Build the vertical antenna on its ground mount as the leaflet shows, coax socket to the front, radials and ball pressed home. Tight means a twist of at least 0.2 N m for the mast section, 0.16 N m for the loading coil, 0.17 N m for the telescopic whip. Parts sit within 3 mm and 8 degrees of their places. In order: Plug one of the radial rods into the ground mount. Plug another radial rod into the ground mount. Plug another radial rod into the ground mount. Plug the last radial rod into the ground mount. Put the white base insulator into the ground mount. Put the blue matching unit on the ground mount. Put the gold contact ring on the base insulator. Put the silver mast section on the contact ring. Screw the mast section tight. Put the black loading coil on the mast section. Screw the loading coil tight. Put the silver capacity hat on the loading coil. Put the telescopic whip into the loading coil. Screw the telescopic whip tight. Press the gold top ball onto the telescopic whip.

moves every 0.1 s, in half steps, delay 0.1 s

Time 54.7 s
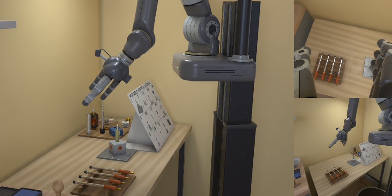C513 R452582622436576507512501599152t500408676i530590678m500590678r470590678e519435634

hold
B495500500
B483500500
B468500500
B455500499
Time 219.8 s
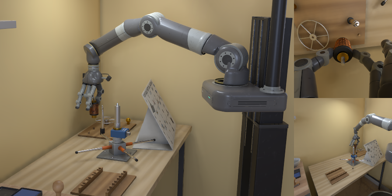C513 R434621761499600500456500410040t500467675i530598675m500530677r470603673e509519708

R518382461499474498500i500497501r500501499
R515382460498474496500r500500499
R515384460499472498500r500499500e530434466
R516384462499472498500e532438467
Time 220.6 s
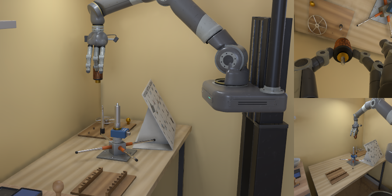C513 R443567742500600500500500400040t500467675i530594676m500530677r470596676e527482692

R530416425499470498500
R533442421499472498500
R530464428499478498500
R521484446497486499500
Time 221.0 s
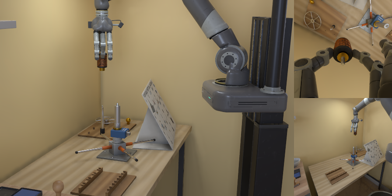C513 R450554727500600500519500402040t500467675i530594676m500530677r470596676e536472685

R517496459496490497500
R520502456498488496500
R525504439499484498500
R535512416500480500500
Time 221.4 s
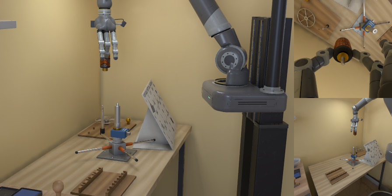C513 R455554714501600499531499405040t500467675i530594676m500530677r470596676e545466679

R542524403500476500500
R543540398497472499500
R541552402497472499500
R538558410500474500500
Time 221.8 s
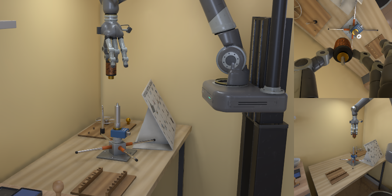C513 R464561695501600498547498412040t500467675i530594676m500530677r470596676e553461674

R535558420500478500500
R525554441497484499500
R515550465497488499500
R508544485
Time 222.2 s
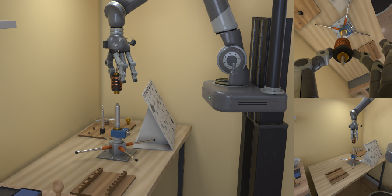C513 R470574680501600498560498420040t500467675i530595676m500530677r470596676e557459670

R503536494
R501520497
hold
hold
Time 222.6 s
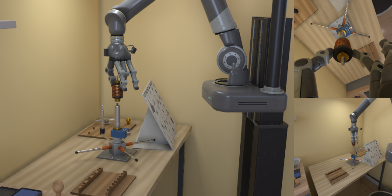C513 R471581678501600498561498421040t500467675i530595676m500530677r470596676e554460670

hold
hold
R499500503
R501504502
R500506500
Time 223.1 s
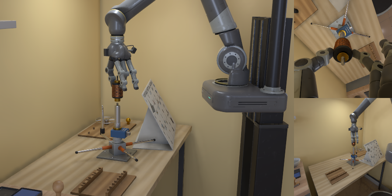C513 R471581679501600498561498421040t500467675i530595676m500530677r470596676e554460670

R500508500
R500508500
R500508500
R500508500
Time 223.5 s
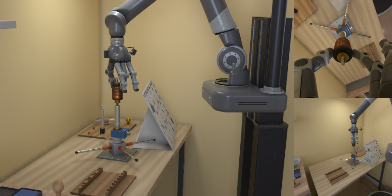C513 R471583679501600498561498421040t500467675i530595676m500530677r470596676e553461670

R500508500
hold
R500500500
hold
hold
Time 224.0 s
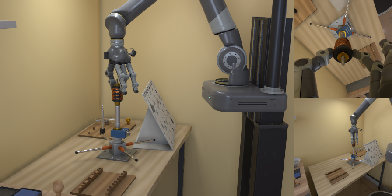C513 R471584678501600498561498421040t500467675i530595676m500530677r470596676e552461670

R500500500500542500500t500524492i500499500m500463485r500498501
R500500500500584500500t500519495m500470490
R500500500500596500500t500516496m500475492
R502502499500598500500t500514497m500478494
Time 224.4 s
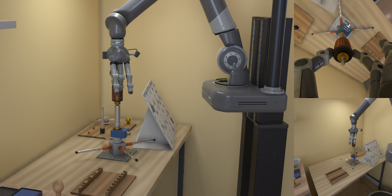C513 R471584678500600498524498403041t500467675i530593676m500531678r470594676e552461669

R502502499500598500500t500512497i500501500m500480494
R500502500500596500500m500482495
R500502500500596500500t500511497
R502502499500598500500m500483496
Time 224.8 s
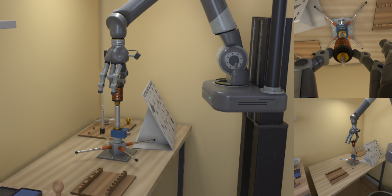C513 R471584678499600499451498413041t500466675i530595676m500531678r470594677e553461666

R500502500500598500500t500510498m500484496
R500502500500598500500e495502478
R500502500500596500500
R500502500500596500500m500485496
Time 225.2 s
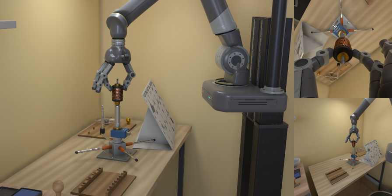C513 R471584678498600500404498471042t500466675i530595676m500531678r470594677e553461663

R500502500500598500500
R500502500500598500500
R500502500500598500500
R500502500500598500500
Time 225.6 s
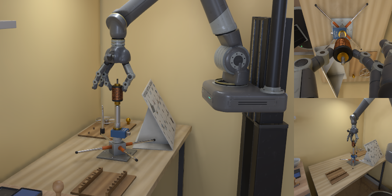C513 R471584678499600501415498553042t500466675i530594676m500531678r470594677e552461658

R500502500500598500500
R500502500500600500500
R500502500501602502500
R500502500501602502500
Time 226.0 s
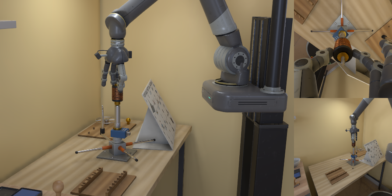C513 R471584678500600502468498595042t500466675i530594676m500531678r470594677e551462655

R500502500500602500500
R500502500500604500500
R500502500500608500500
R500502500500610500500e484514461
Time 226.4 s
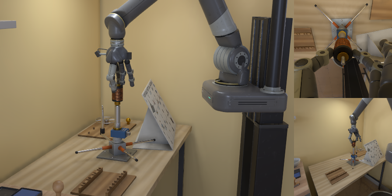C513 R471584678501600501555498583042t500466675i530594676m500531678r470594677e549464648

R500502500500612500500
R500502500500612500500
R500502500500612500500
R500502500500612500500
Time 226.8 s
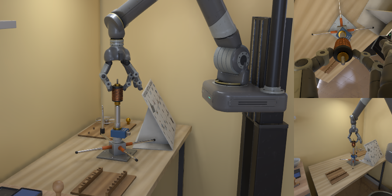C513 R471585679502600500598499522042t500466676i530594676m500531678r470594677e547466642

R500502500502610499500
R500502500502610499500
R500502500500590500500
R500502500500544500500
